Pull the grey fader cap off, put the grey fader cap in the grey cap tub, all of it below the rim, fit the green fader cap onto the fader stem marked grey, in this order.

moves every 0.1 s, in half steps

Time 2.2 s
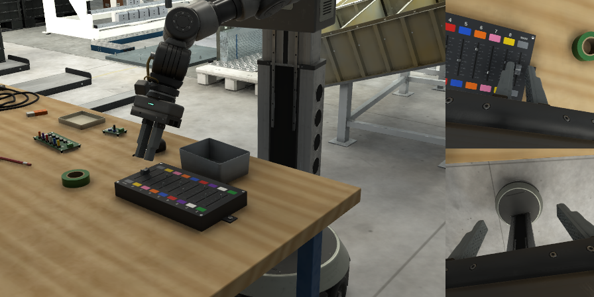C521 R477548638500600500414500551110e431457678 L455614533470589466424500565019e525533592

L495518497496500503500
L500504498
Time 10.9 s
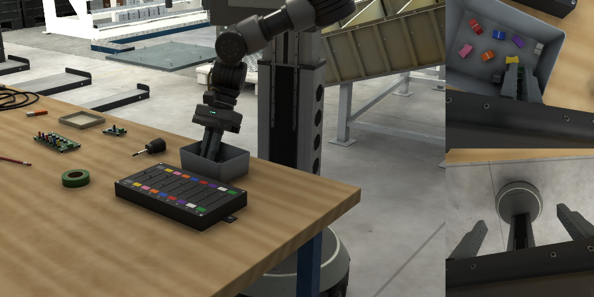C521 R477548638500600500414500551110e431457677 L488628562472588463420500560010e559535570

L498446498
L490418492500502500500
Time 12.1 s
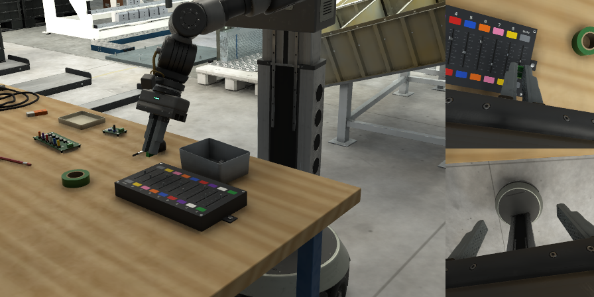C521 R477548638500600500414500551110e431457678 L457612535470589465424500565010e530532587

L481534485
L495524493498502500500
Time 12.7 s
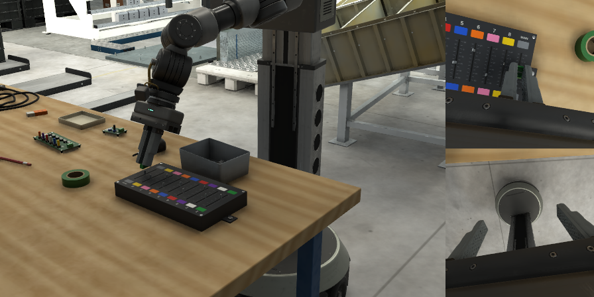C521 R477548638500600500414500551110e431457678 L455617533469589465425500566010e523539595

L500504500
L498506500
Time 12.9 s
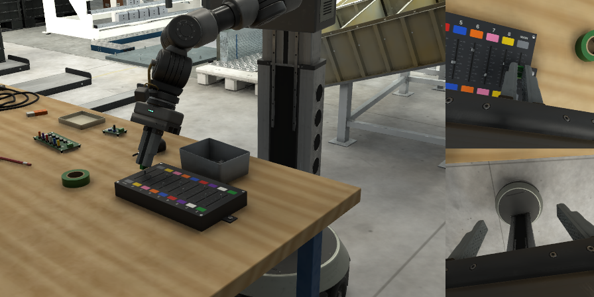C521 R477548638500600500414500551110e431457678 L455617533469589465425500566010e523539596

L500510500498500500500e502504500
L500512500e504504497
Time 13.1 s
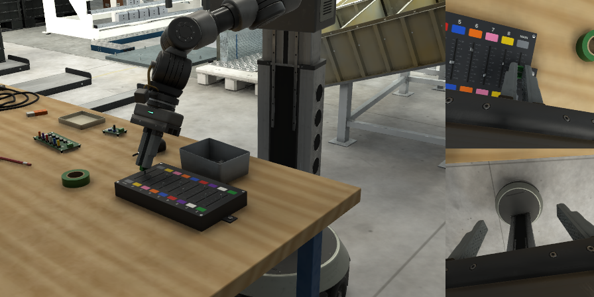C521 R477548638500600500414500551110e431457678 L454618533469588464425500566010e522540596

L500512500
L500514502
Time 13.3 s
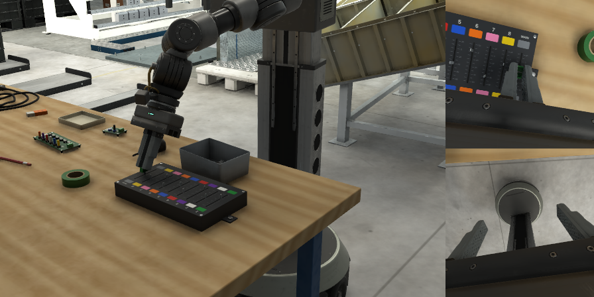C521 R477548638500600500414500551110e431457677 L455619533469588464425500566010e522540596

L500516502
L500520502
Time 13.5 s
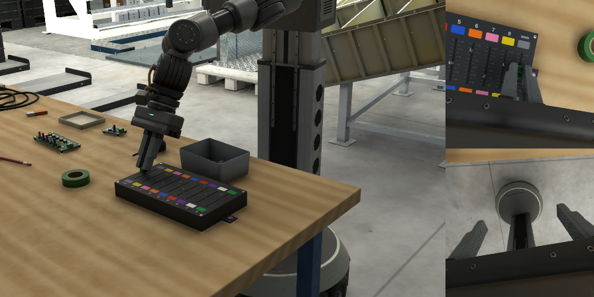C521 R477547638500600500414500551110e431457677 L454619533469588464425500566010e522541597

L500524502e494520513
L500524502e499516506
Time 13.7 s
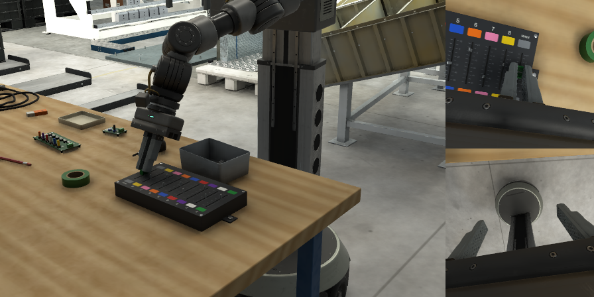C521 R477547638500600500414500551110e431457677 L454620533469588464425501566010e521543598

Le500510502
hold
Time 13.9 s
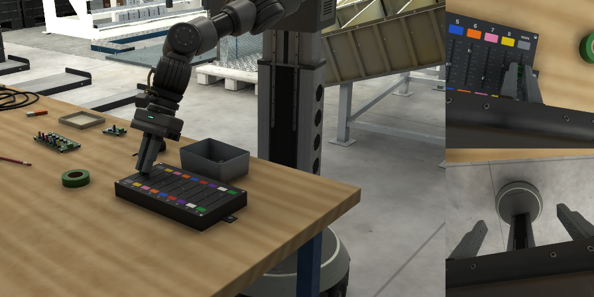C521 R477547638500600500414500551110e431457678 L454620533469588463425501566010e521543598

L503516506
hold
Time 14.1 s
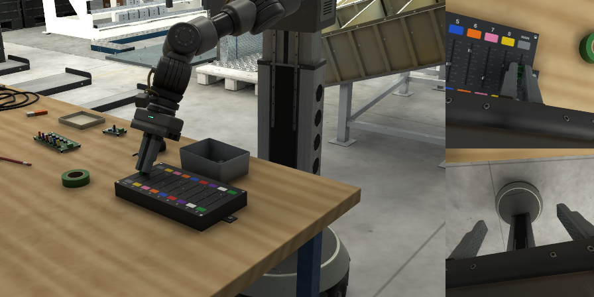C521 R477547638500600500414500551110e431457678 L454620533469588463425501566010e521543598

hold
L503508504
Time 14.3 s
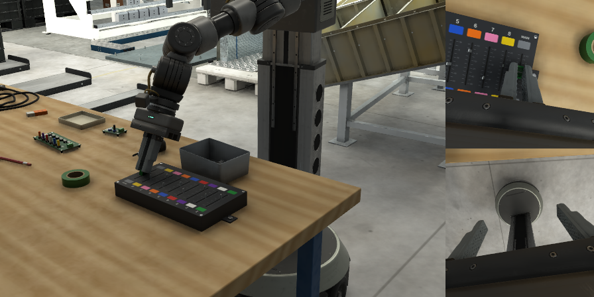C521 R477547638500600500414500551110e431457678 L454620533469588463425501566010e522543598

L503502506
L503500504
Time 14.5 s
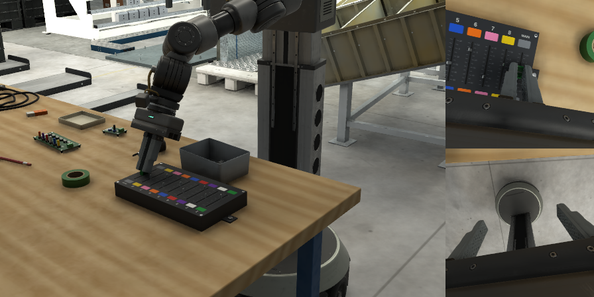C521 R477548638500600500414500551110e431457678 L455620533469588464425501566010e522542597

hold
L500498502
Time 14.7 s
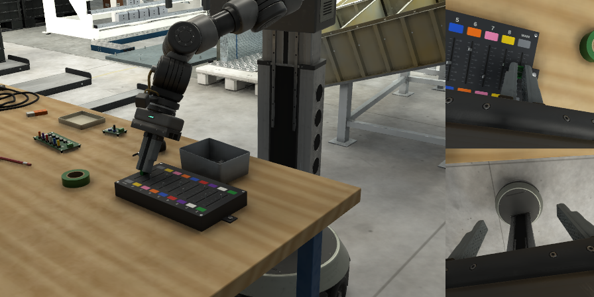C521 R477548638500600500414500551110e431457678 L455620533469588464425500566010e523541596

hold
hold
hold
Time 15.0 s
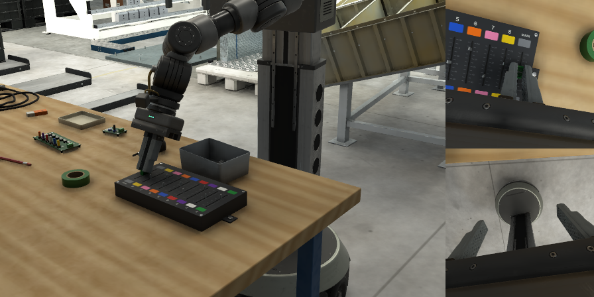C521 R477548638500600500414500551110e431457678 L455620533469588464425500566010e523541596

L498498500500500500511
hold
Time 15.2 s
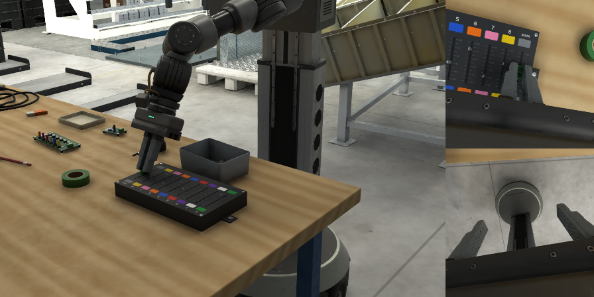C521 R477548638500600500414500551110e431457678 L455620533469588465425500566010e522541596

hold
hold
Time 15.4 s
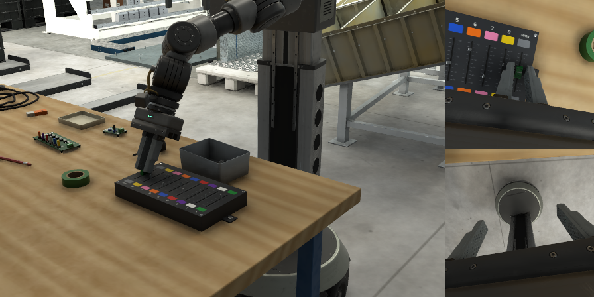C521 R477548638500600500414500551110e431457678 L454620533469588464425501566021e522541597

hold
L502502500
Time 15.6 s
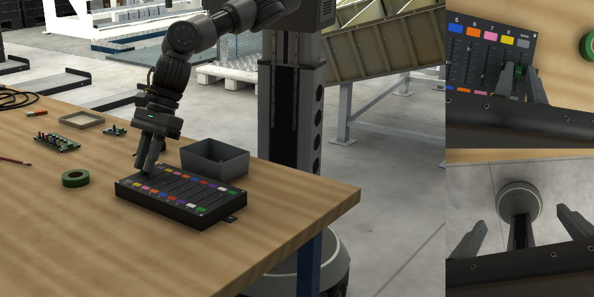C521 R477548638500600500414500551110e431457678 L454620533469588464425500566021e522541597

L502490500e503492495
L502470502e509478484
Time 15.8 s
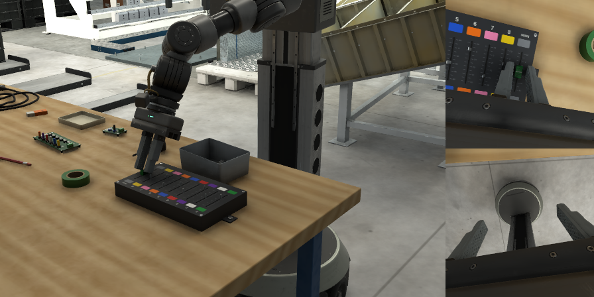C521 R477548638500600500414500551110e431457678 L454620533469588464425500566021e522541597

L505452505e528468461
L512440512
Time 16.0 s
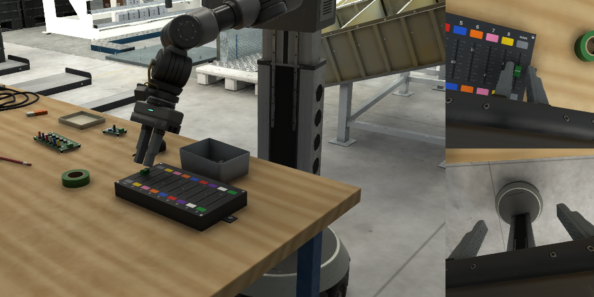C521 R477548638500600500414500551110e431457678 L455615534469588464425500566021e524538593

L515428516
L517428517
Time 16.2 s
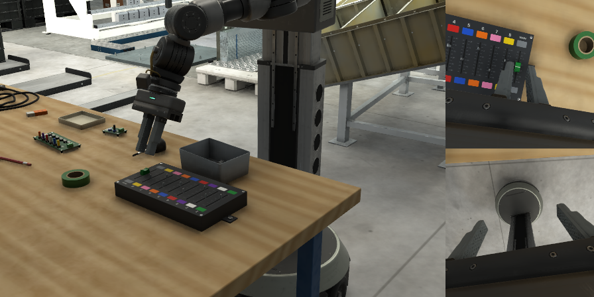C521 R477548638500600500414500551110e431457678 L456608535469588464425501566021e531533586

L518436521
L513456518
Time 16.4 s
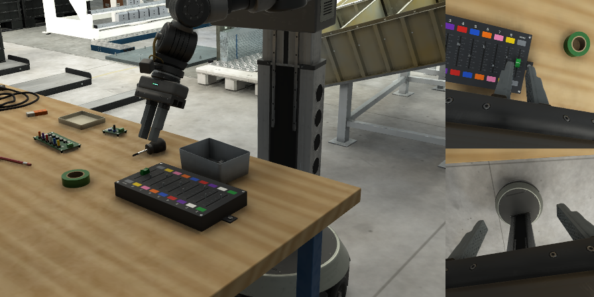C521 R477548638500600500414500551110e431457678 L458602537469588464425501566021e536529582

hold
L502498502
